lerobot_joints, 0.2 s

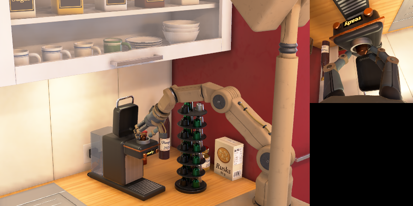R joints -9 45 60 -15 42 -80, 591 79 1132, 62 6 -78, 11 98 16, 39, tips 0 -29 122, 10 26 123, -10 24 123. Torso joints 554. Camera -816 1157 1767, 75 -60 -28, -63 -78 0
{"j1.pos": -9.3, "j2.pos": 45.0, "j3.pos": 60.0, "j4.pos": -14.6, "j5.pos": 42.2, "j6.pos": -80.0, "grip.pos": 37, "thumb_x.pos": 0.0, "thumb_y.pos": -29.3, "thumb_z.pos": 122.2, "index_x.pos": 9.7, "index_y.pos": 25.5, "index_z.pos": 123.2, "middle_x.pos": -9.7, "middle_y.pos": 23.6, "middle_z.pos": 123.0, "t1.pos": 554.1}

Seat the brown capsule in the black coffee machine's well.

{"j1.pos": -9.4, "j2.pos": 44.1, "j3.pos": 60.1, "j4.pos": -14.9, "j5.pos": 43.1, "j6.pos": -80.2, "grip.pos": 48, "thumb_x.pos": 0.0, "thumb_y.pos": -35.2, "thumb_z.pos": 122.1, "index_x.pos": 9.7, "index_y.pos": 34.0, "index_z.pos": 123.2, "middle_x.pos": -9.7, "middle_y.pos": 34.1, "middle_z.pos": 122.9, "t1.pos": 554.1}
